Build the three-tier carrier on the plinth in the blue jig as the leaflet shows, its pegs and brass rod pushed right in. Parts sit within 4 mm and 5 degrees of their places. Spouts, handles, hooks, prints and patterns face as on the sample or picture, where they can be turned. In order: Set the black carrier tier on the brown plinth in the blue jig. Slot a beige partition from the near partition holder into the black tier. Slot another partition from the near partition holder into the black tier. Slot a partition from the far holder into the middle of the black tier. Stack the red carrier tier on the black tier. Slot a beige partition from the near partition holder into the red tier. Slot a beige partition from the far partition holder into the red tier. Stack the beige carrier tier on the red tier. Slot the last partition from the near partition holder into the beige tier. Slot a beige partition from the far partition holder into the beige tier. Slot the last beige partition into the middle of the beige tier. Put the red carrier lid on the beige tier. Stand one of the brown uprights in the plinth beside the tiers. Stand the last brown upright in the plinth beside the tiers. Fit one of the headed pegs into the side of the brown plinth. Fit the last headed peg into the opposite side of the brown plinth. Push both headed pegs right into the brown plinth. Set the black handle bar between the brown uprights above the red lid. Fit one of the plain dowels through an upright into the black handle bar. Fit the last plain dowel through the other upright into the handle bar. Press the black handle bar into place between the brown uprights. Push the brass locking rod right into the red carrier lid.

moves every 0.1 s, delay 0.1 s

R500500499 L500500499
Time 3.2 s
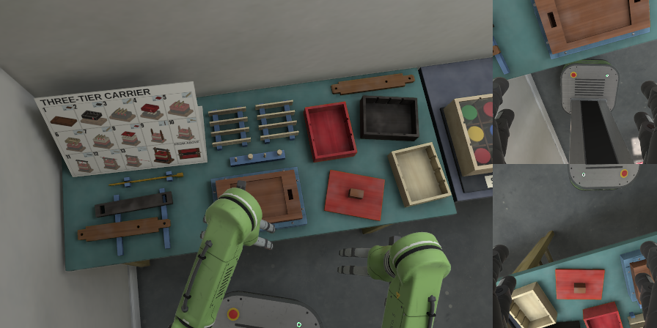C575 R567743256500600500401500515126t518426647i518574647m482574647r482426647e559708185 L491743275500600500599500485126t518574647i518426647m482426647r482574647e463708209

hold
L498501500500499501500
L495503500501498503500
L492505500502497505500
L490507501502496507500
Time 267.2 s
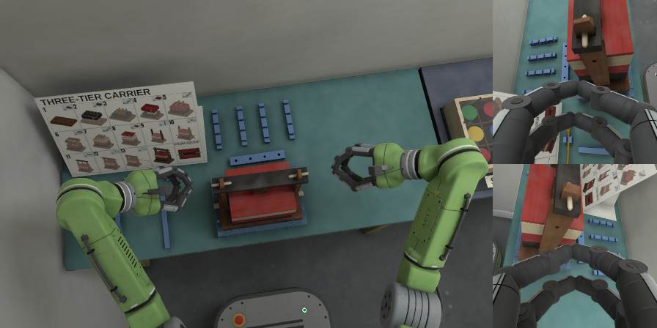C575 R552735311426566516487464592000t518492643i518503644m482505643r482495643e577725233 L459736301558576529513527404000t518508643i518497643m482495643r482505642e460710217

R548520506503497506500t500482503i500523504m500522504r500478504 L472520511483497515500t500514503i500481504m500481504r500519504
R547520506503498505500t500488502m500517503r500483503 L475522511483497516500t500510503i500485504m500486504r500514504
R547520506503498505500t500497501i500507501m500506501r500494501 L478525512485497516500t500502502i500494502m500495502r500505502
R547520505503497505500i500501500 L479531513490498514500i500499500m500501501r500499501
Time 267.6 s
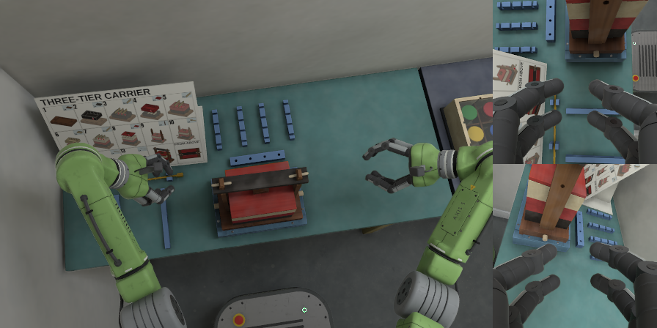C575 R572744314420558515487459590033t518475646i518524647m482525646r482475646e585724237 L446746305539592509512505401025t518521646i518480647m482478646r482522646e455705230

R547520505503497505500t500502501i500499500m500498500r500502500e529483519 L480538514496499513500t500498500i500501499m500503500r500497500
R547520506503498505500i500498500 L484542514499500512500t500498500i500502500r500497500
R547520505503498505500t500502500m500498500r500502500e536476524 L487544515499500512500i500502500m500502500r500497500
R544519505502498505500m500498500r500502500 L489545515499500512500m500502500
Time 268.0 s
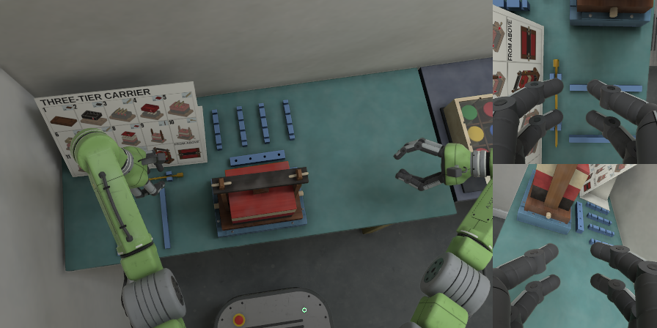C575 R593753317414549514487454588031t518477647i518523647m482524646r482476646e597719246 L438762312523597502513499401022t518519646i518481647m482480647r482520647e454710239

R540517505502498504500t500501500i500499500 L490545515500500512500t500499500m500502500
R529512503502499502500e529486519 L491542514500500512500t500499500i500501500r500499500e503510505
R518506501501499501500t500501500i500499500m500499500 L492538513500500511500t500499500r500499500
R507502500r500501500 L493529509501500508500m500501500
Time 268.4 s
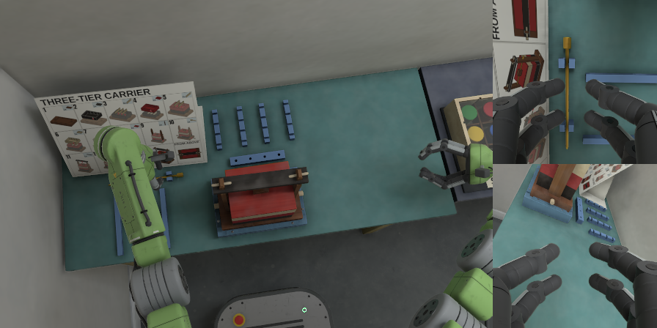C575 R608759319410543513488450586029t518478646i518522647m482523646r482478646e613710256 L433781318506600500513499401020t518518647i518482647m482482647r482518647e455717244

R501500499t500501500m500499500 L495519505501500505500i500501500r500499500
Rm500499500 L497509501t500499500m500501500r500499500
Lm500501500
hold
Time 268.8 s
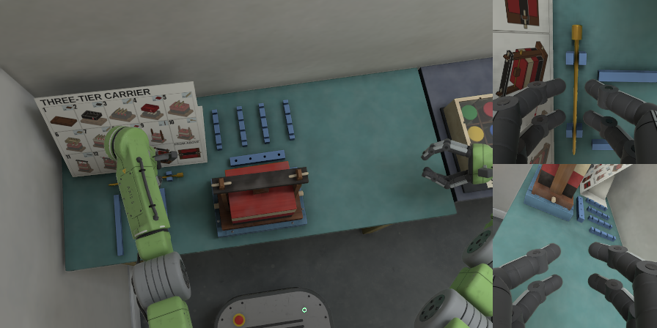C575 R609760319411543512488450586027t518479646i518522647m482522646r482478646e615708257 L431788321501600500513500401018t518517647i518483647m482483647r482517647e455718247

hold
hold
hold
hold
R498498499
